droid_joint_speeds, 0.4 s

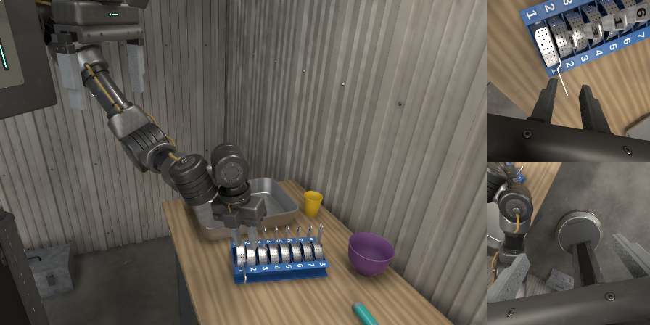R joints 130 -3 -105 94 -70 38 -172, 456 19 495, 0 0 -100, 0 -100 0, 110. L joints 37 1 -34 70 63 -101 55, 622 198 129, 18 11 -98, 98 -4 18, 30. Torso joints 937. Camera 816 -342 616, -32 84 -44, 92 38 4

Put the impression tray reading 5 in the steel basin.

[0.00, -0.01, 0.00, 0.00, 0.00, 0.00, 0.01, 0.00, 0.33, -0.44, 0.84, -0.97, -0.02, 0.35, 0.64, 0.73, 0.000]
